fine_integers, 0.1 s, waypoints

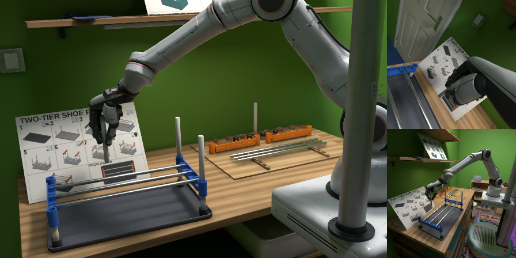R 645 501 211, 15 6 -99, 87 46 17, 5, tips 21 52 176, 33 78 177, 9 80 178, -15 61 79, -31 59 72. Base. Camera -592 727 602, 88 -38 -29, -41 -91 -4
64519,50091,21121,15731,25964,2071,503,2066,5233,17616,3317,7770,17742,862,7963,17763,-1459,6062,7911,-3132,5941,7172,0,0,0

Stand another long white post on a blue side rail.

64224,55344,21703,14679,26770,2190,0,2063,6164,17322,3301,7402,17625,825,7476,17534,-1412,6033,7947,-3067,5933,7171,5,55,2
